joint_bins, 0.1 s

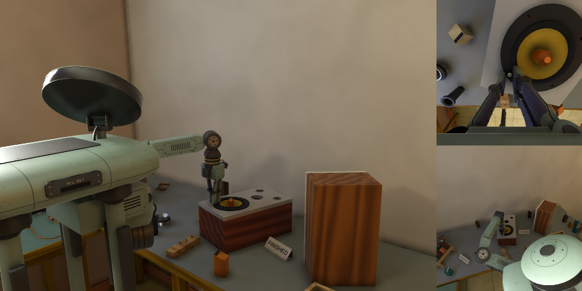R joints -68 112 79 101 66 96 -39, 687 107 172, 0 0 -100, 4 -100 0, 13. Torso joints 604. Base. Camera -332 -899 701, 71 67 -21, 69 -73 -3

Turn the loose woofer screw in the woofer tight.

129 128 128 128 128 128 84 28 128 128 128 128
